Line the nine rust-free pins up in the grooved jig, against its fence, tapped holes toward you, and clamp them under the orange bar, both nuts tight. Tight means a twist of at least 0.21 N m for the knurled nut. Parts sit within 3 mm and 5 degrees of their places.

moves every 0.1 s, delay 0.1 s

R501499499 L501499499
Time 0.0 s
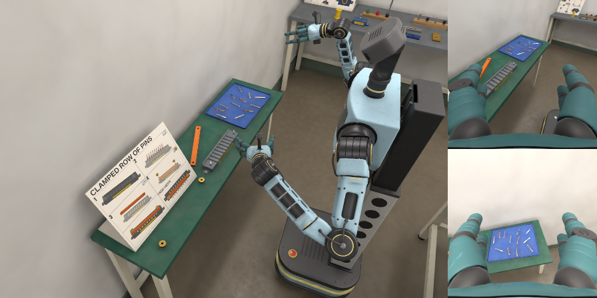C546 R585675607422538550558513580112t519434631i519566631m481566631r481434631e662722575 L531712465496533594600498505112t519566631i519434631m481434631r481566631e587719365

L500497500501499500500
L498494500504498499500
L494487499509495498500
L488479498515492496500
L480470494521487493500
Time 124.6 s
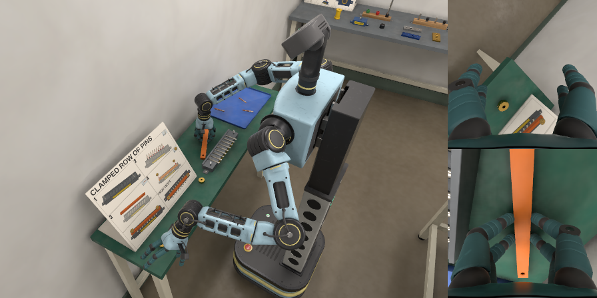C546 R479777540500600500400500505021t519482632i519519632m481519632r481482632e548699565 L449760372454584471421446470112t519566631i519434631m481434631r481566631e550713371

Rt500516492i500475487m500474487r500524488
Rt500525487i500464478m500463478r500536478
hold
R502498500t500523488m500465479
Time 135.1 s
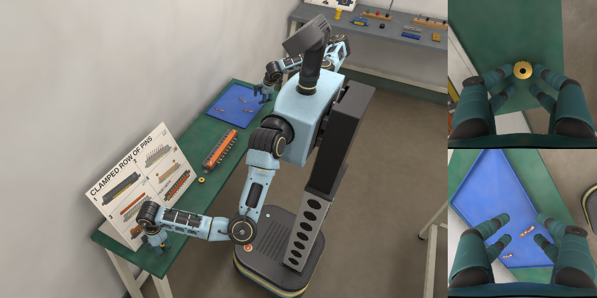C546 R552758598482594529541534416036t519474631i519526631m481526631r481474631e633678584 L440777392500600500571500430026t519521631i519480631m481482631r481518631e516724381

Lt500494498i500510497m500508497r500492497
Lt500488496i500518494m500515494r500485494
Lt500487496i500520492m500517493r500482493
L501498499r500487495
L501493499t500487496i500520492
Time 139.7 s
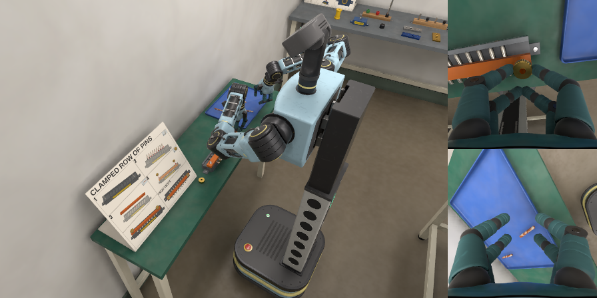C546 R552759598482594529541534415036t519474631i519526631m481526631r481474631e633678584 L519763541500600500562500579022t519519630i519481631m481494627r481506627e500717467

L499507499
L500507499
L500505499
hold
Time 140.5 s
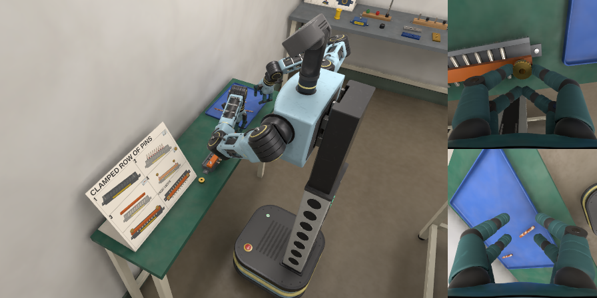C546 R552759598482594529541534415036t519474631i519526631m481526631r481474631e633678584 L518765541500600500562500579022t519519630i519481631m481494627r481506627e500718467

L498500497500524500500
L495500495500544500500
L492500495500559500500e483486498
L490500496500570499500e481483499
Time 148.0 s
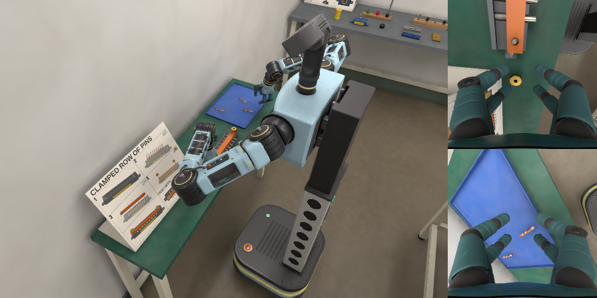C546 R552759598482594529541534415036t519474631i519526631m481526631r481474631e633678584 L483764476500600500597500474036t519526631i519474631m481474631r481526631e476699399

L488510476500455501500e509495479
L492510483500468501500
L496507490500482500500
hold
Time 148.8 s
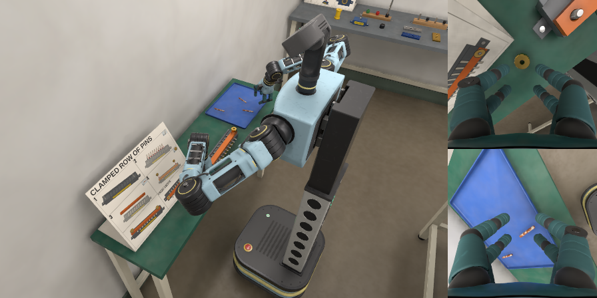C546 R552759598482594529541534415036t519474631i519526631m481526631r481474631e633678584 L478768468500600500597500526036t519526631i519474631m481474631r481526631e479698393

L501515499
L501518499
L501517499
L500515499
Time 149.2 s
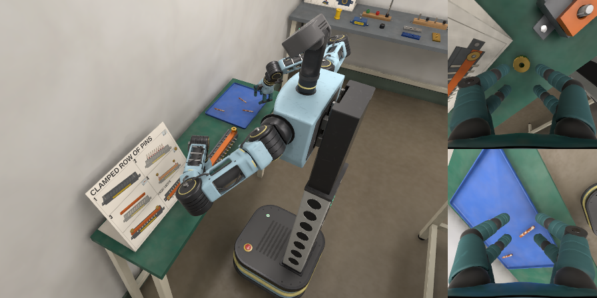C546 R552759598482594529541534415036t519474631i519526631m481526631r481474631e633678584 L479772468500600500597500526036t519526631i519474631m481474631r481526631e479699393

L500513499
L500510499
L501505499
hold
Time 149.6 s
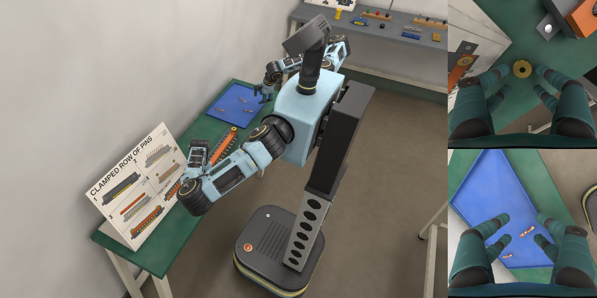C546 R552759598482594529541534415036t519474631i519526631m481526631r481474631e633678584 L478777468500600500597500526036t519526631i519474631m481474631r481526631e479701394

hold
hold
L500500499t500494500i500505500m500505500r500494500
Li500510500m500510500r500490500
Lt500494500m500507500r500495500
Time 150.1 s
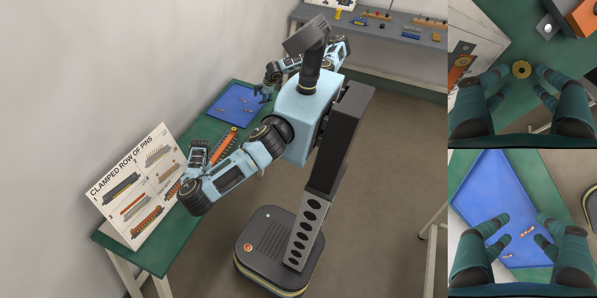C546 R552759598482594529541534415036t519474631i519526631m481526631r481474631e633678584 L479777467500600500597500525034t519525631i519475631m481475631r481525631e479701394

Lt500494500i500505500r500495500
Lt500497499m500502499r500497499
Lt500492497i500510496m500509497r500490497
Lt500488495i500518493m500516494r500484494
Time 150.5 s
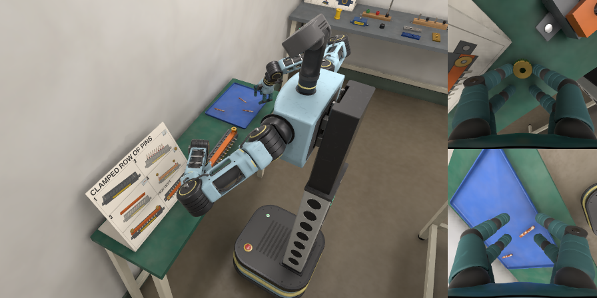C546 R552759598482594529541534415036t519474631i519526631m481526631r481474631e633678584 L479777467500600500597500526024t519520632i519480632m481482631r481517631e479701394

Lt500487495i500521491m500517493r500483493
L501499500t500486495i500522491
L501494500m500507497
L501488500r500493497
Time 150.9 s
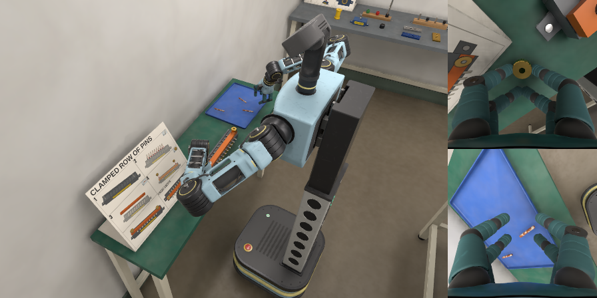C546 R552759598482594529541534415036t519474631i519526631m481526631r481474631e633678584 L478777467500600500597500526022t519519631i519481631m481494627r481506627e479701394

L500476499
L501465501500498500500
L507459511500488500500
L514460524500477500500
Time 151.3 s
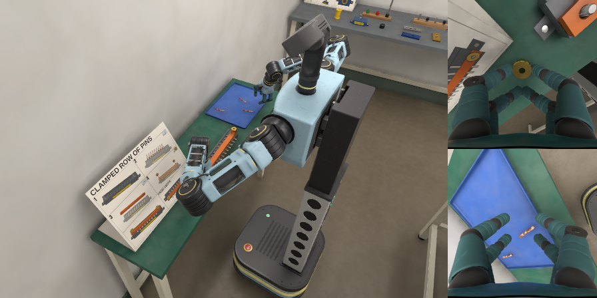C546 R552759598482594529541534415036t519474631i519526631m481526631r481474631e633678584 L479769468500600500596500527022t519518631i519481631m481494627r481506627e479698393

L521468536500466500500
L524478542499460500500e487517544
L525490544499458500500
L524500541500461500500
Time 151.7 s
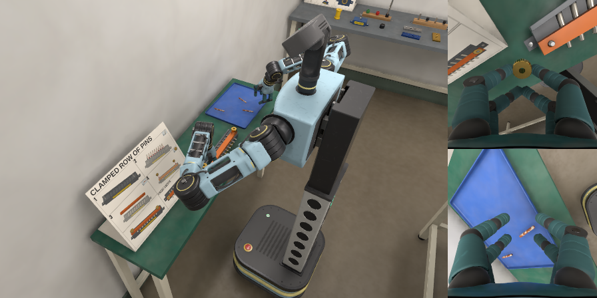C546 R552759598482594529541534415036t519474631i519526631m481526631r481474631e633678584 L485760479500600500581500558022t519518631i519481631m481494627r481506627e475703405

L519507531500470500500
L513511519501481500500
L507509509501490500500
L503506503
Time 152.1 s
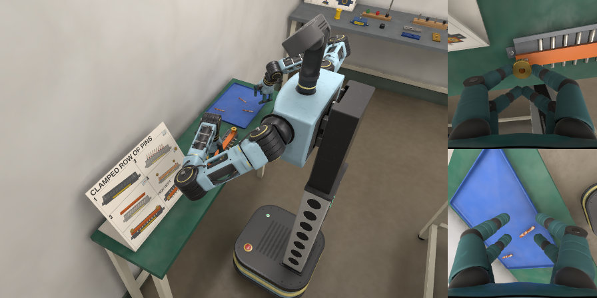C546 R552759598482594529541534415036t519474631i519526631m481526631r481474631e633678584 L490761488500600499560500580022t519518631i519481631m481494627r481506627e475708413

hold
hold
hold
hold
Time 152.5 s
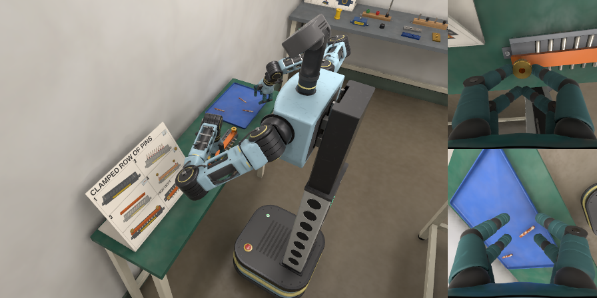C546 R552759598482594529541534415036t519474631i519526631m481526631r481474631e633678584 L491763489500600500557500582022t519518631i519481631m481494627r481506627e476709414

L501502499
L501505499
L501507499
L500508499
hold
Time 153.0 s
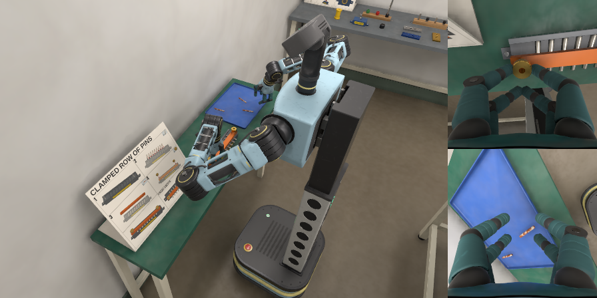C546 R552759598482594529541534415036t519474631i519526631m481526631r481474631e633678584 L491765489500600500557500582022t519518631i519481631m481494627r481506627e476709414

hold
hold
hold
R498497495499497500500 L499500498500511500500
R495495491498494500500 L498500497500524500500
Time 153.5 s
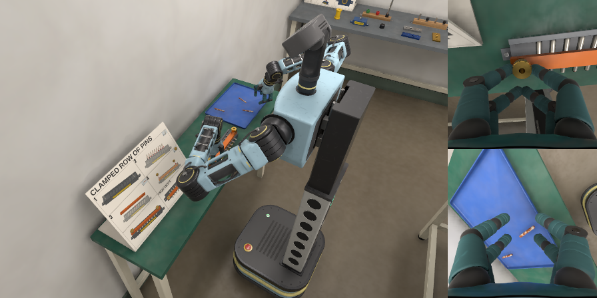C546 R552759598482594529541534415036t519474631i519526631m481526631r481474631e633678584 L491765489500600500557500582022t519518631i519481631m481494627r481506627e476710414

R492494485498489499500 L495500495500543500500
R489495480497486498500 L493500494500559500500e493485496
R487495476497483497500 L491500495500569500500t500488496e492483496
R486496475497481497500 L489500496500574500500e492482497
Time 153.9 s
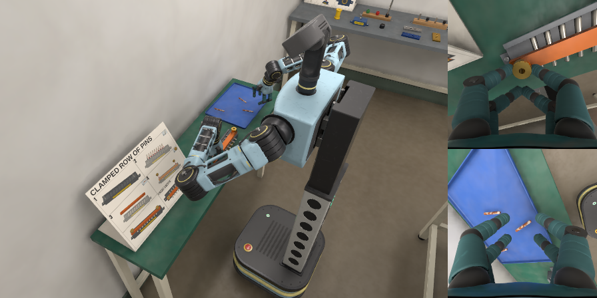C546 R550757594480595526549532419036t519474631i519526631m481526631r481474631e632678585 L490765488500600500583500556022t519518631i519481631m481494627r481506627e475707413

R484497472497479497500 L489500499500576500500e493485500
R483497470497478496500 L489500501500577500500e493486502
R482498468497477496500 L489500504500578500500e493487505
R481498468496476495500 L490500506500578500500e494489507
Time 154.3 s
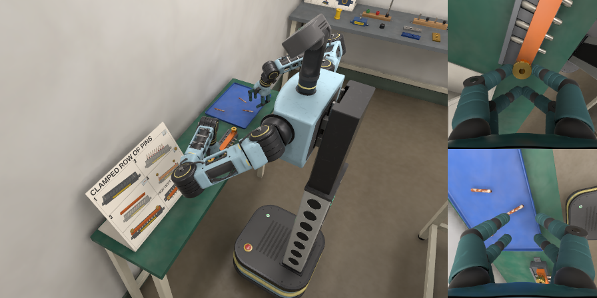C546 R545756586479596518567527431036t519474631i519526631m481526631r481474631e628678587 L486765487500600500598500478022t519518631i519481631m481494627r481506627e473702412

R482499467497476495500 L492500508500578500500e494489509
R481499467497476495500 L494500510500577500500e494490511
R481499467497476495500 L497500511500577500500e494490513
R481499467497476495500 L499500511500577500500
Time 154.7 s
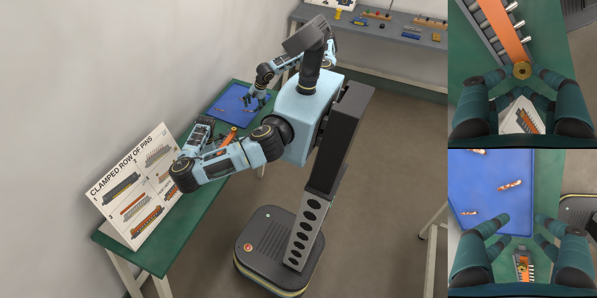C546 R539756575481598510584521450036t519474631i519526631m481526631r481474631e619678591 L483765489499600500549500413022t519519631i519481631m481494627r481506627e471698415

R482500467498476495500e460496507 L501500512500578500500
R482500467499475495500 L504500511500577500500
R481501467499475495500 L506500510500577500500
R481501466499476495500 L508500509500577500500
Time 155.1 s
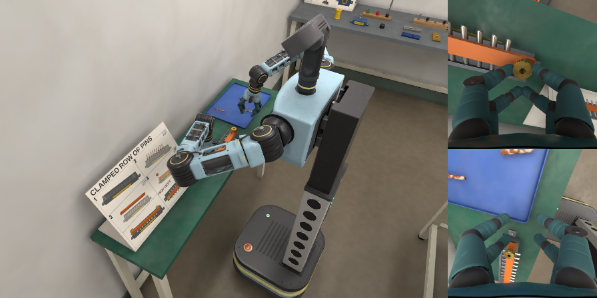C546 R532756565485599503595515473036t519474631i519526631m481526631r481474631e607677593 L483765493500600500467500405022t519519631i519481631m481494627r481506627e469696419

R481501466500476495500 L510500507500577500500
R481501466500476495500 L512500505500577500500e496489512
R482502467500476495500 L513500503500577500500
R482502468501477495500 L513500500500577500500
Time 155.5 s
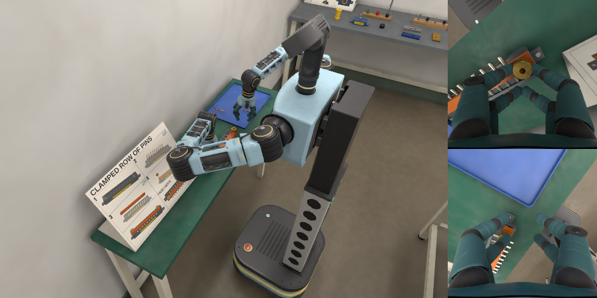C546 R526757555491600500600509499036t519474631i519526631m481526631r481474631e592676593 L485766496500600500408500461022t519519631i519481631m481494627r481506627e468694423

R482502469501478496500 L513500497500577500500
R483503470501479496500 L512500495500577500500
R486503475501483497500 L511500493500577500500
R490504480501487497500e473500490 L509500491500577500500e498490500
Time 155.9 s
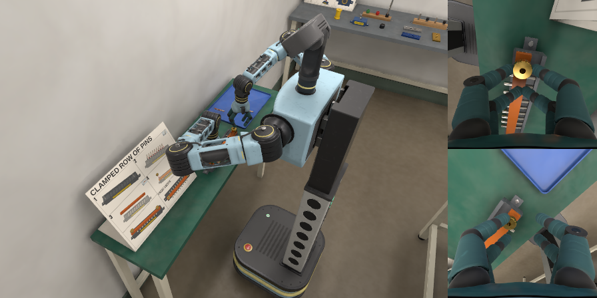C546 R520758545497600499597503524036t519474631i519526631m481526631r481474631e578677591 L489766496500600500410500543022t519519631i519481631m481494627r481506627e468691425

R493504485501490498500e480499492 L507500489500577500500e498489498
R495504489501492499500 L505500489500573500500e498488497
R497502493 L503500491500554500500
R498501496
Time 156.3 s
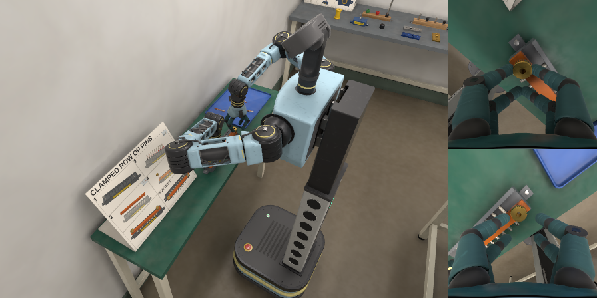C546 R517759540500600500593500537036t519474631i519526631m481526631r481474631e570677588 L491766493500600500471500596022t519519631i519481631m481494627r481506627e467687424

hold
hold
hold
hold
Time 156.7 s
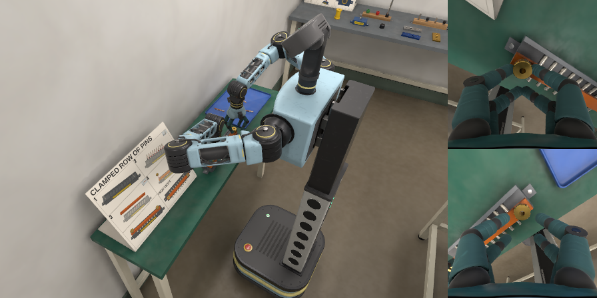C546 R517759539500600500592500539036t519474631i519526631m481526631r481474631e569677587 L492766492500600500497500600022t519519631i519481631m481494627r481506627e467686424

R502501500500494500500 L501500500500499500500t500490497i500516494m500505498r500495498
R502503500500489500500 L500500501500494500500t500497499i500506498m500502499r500498499
R502504500500488500500 L499500504500474500500t500501500i500499500m500499500r500501500
R502503500500491500500 L498500507500451500500t500503500i500497500m500497500r500503500
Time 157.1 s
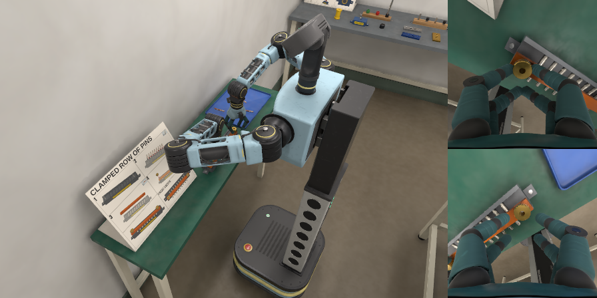C546 R517760539500600500589500545036t519474631i519526631m481526631r481474631e569677587 L492766492500600500494500600023t519520631i519480631m481493627r481506627e467686424

R502502500500494500500 L496500509500433500500t500505500i500495500m500495500r500505500
R502502500500495500500 L495500510500425500500t500507500i500493500m500487502r500514502e502511505
R502502500500495500500 L492499508500422500500t500504500m500486503r500515503e502509503
R502502500500496500500 L491499507500420500500t500501500i500498500m500488503r500513503e502509502
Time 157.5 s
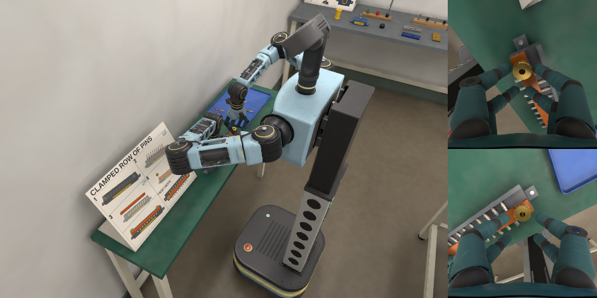C546 R517761539500600500586500551036t519474631i519526631m481526631r481474631e570678587 L490766495500600499432501573035t519526631i519475631m481486628r481514628e467689425

R501502500500497500500 L489499504500420500500m500492502r500508502e502509498
R501502500500498500500 L489500501500420501500e502509496
L488500498500420501500i500501500m500497501e503510494
R501502499 L489500496500419501500e503509491
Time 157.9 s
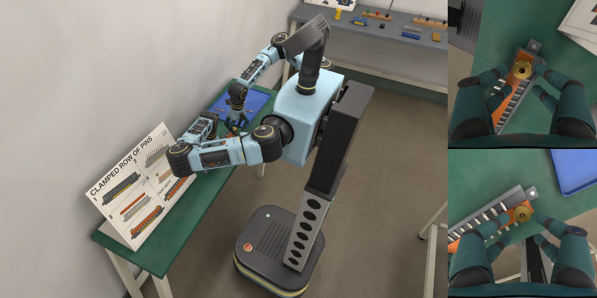C546 R517762540500600500584500554036t519474631i519526631m481526631r481474631e570678587 L486766496500600500401500484036t519526631i519474631m481476631r481524631e468693424

R501502499 L490499493500419500500r500501500e503508489
R501502499 L492500491500420500500
R500502500 L494499489500420500500
R500502500 L496500488500420501500
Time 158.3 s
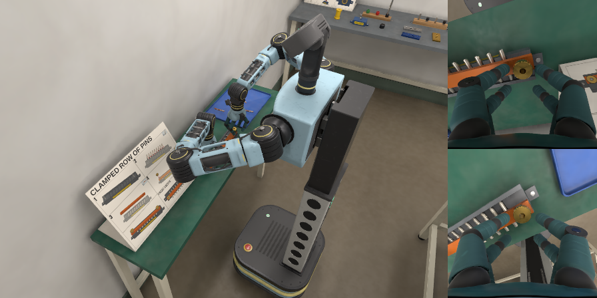C546 R517763539500600500584500554036t519474631i519526631m481526631r481474631e569678587 L483766494500600500450500414035t519525631i519474631m481475631r481525631e469695420

R501502500 L498500487500420501500
R501502499 L501500487500420500500e505508486
R501502499 L504499487500420500500e505507487
R501502499 L507499488500419500500e505508488
